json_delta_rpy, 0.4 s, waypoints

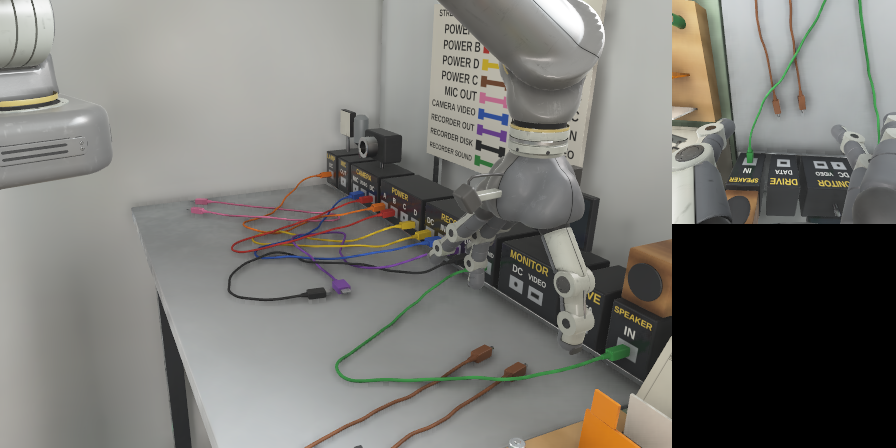R 448 -505 955, 1 1 -100, 27 96 1, 133, tips 0 -80 176, 30 125 157, 0 77 179, -30 125 157. Base. Camera -112 -824 1267, 62 71 -34, 75 -66 0

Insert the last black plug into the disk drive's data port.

{"arm": {"position": {"x": -10.1, "y": 54.5, "z": -5.9}, "rotation": {"roll": 0.2, "pitch": -1.1, "yaw": -1.2}, "grip": 0.69, "thumb": {"thumb_x": 0.0, "thumb_y": 11.3, "thumb_z": -0.4}, "index": {"index_x": 0.0, "index_y": -0.1, "index_z": 0.1}, "middle": {"middle_x": 0.0, "middle_y": -19.1, "middle_z": -0.6}, "ring": {"ring_x": 0.0, "ring_y": 0.3, "ring_z": -0.2}}}
